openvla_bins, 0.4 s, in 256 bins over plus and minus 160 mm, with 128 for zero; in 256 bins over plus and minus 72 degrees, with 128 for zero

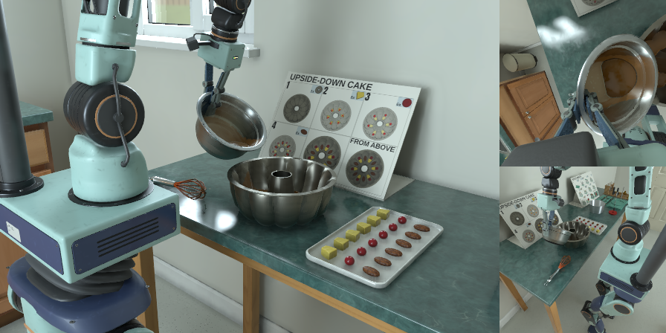R -104 -150 1176, -23 83 50, 74 49 -47, 10. Base. Camera 473, 0 -94 -34

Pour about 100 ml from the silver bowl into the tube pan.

98 135 160 115 133 114 0 128 128 128
